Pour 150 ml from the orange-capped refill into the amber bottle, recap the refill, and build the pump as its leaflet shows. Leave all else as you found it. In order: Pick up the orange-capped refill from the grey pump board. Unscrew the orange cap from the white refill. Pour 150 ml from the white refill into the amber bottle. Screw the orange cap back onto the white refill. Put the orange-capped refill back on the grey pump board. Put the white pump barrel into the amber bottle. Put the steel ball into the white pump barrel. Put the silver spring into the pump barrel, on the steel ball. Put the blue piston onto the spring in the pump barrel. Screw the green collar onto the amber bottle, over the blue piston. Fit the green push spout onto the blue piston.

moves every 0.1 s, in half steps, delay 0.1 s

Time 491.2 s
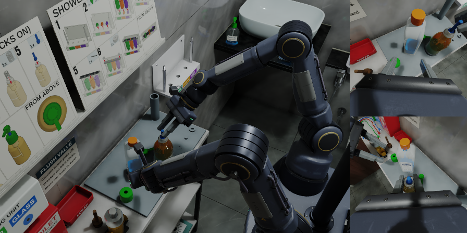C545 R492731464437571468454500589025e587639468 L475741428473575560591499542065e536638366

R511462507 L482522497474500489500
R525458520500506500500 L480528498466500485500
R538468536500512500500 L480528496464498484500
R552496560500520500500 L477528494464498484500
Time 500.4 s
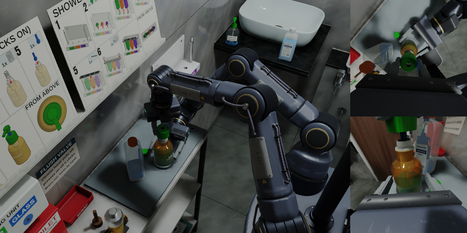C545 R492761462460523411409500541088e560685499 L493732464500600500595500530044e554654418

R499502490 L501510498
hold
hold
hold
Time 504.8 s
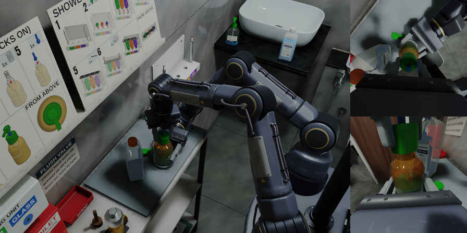C545 R491762460460521411409500541071e559686499 L493739465500600500595500530044e554657421

hold
hold
L501504498
L501506498502494499500
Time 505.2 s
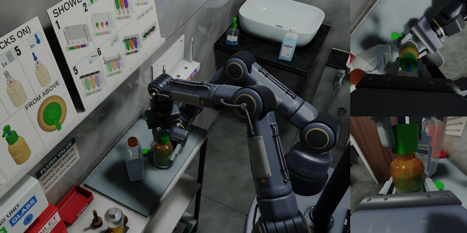C545 R491762460460521411409500541071e559686499 L493739465500600500595500530044e554657421

L501506498502472499500
L501500498500450500500
L501500498498436501500
L501500498500446500500
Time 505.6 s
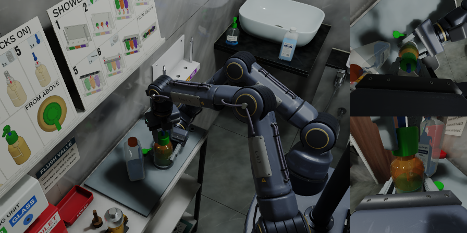C545 R491762460460520411409500541071e559686500 L493740465500600500586500551044e555658422

L501500498500504500500
L501502498500572500500
L501502498500610500500
L501502498502618499500
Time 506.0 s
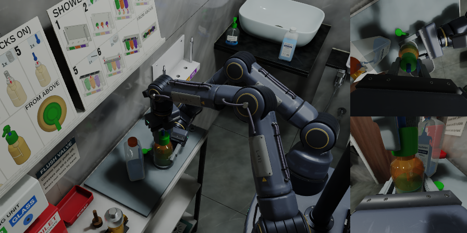C545 R491762460460520411409500541071e559686500 L493740465500600500596500527044e553657421

L501502498502620499500e475488478
L501502498502620499500
L501502498500618500500
L501502498500620500500
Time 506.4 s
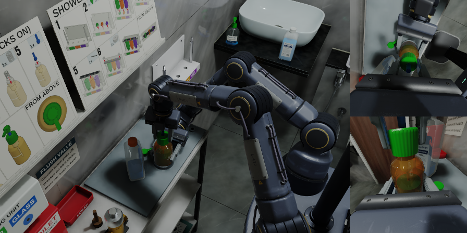C545 R491762460460520411409500541071e559686500 L493740465500600500590500457044e548654416

L501502498502622499500
L501502496501618498500
L501502498499620498500
L501502498500620500500
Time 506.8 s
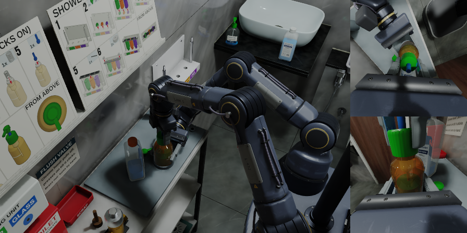C545 R491762460459521411409500541071e559686500 L493740465500600500528500404044e542652411

R501498498 L501502498500620500500
L501502498499622498500
L501502498499620498500
L501502498500620500500e473506485
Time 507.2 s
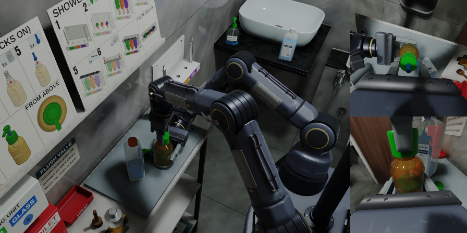C545 R491762461459520411409500542071e559686500 L493740465500600500439500421044e536652406

L501502498500620500500
L501502498500618500500
L499502498500620500500
L501502498500622500500
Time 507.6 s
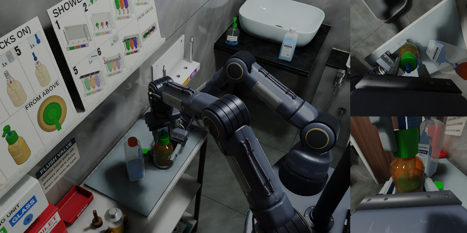C545 R491762461459521411409500542071e560686500 L493740465500600500402500481044e531653402

L501502498500620500500
L501502498500618500500
L501502498500618500500
L501502498500620500500
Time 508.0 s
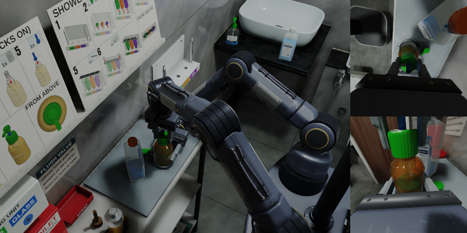C545 R491762460459521411409500542071e560686500 L493741465500600500420500559044e526655398

L501502498500622500500
L501502498500622500500
L501502498500622500500e479514492
L501502498500618500500
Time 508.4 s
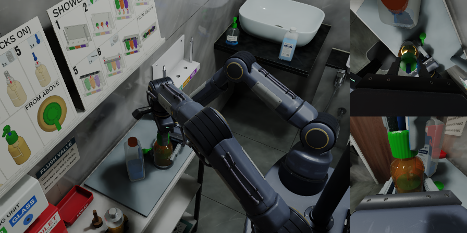C545 R491762460459521411409500542071e560686500 L493741465500600500501500600044e521657396

L501502498500620500500
L501502498500612500510
L501502498500574500500
L501500498500530500500
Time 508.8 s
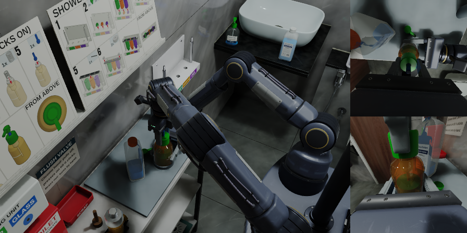C545 R491762460459521411409500542071e560686500 L493741465500600500564500576044e517660394

hold
hold
L501500498
L501500498500492500500
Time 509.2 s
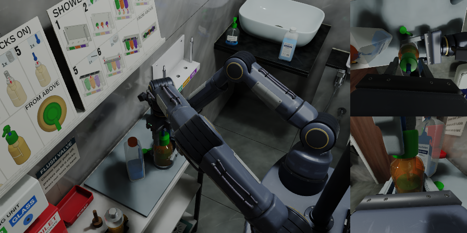C545 R491762460459521411409500541071e560686499 L493741465500600500569500573054e517660393

L501498498500456500500
L501498498501416502500
L501498498501394502500
L504498499500392500500
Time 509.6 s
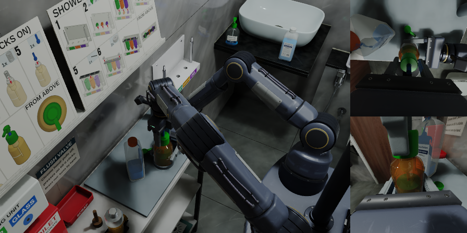C545 R491762460459521411409500541071e560686499 L493741465500600500537501593054e519658395

L502498499500388500500
L501498498500388500500
L501498498501388502500
L501498498500390500500
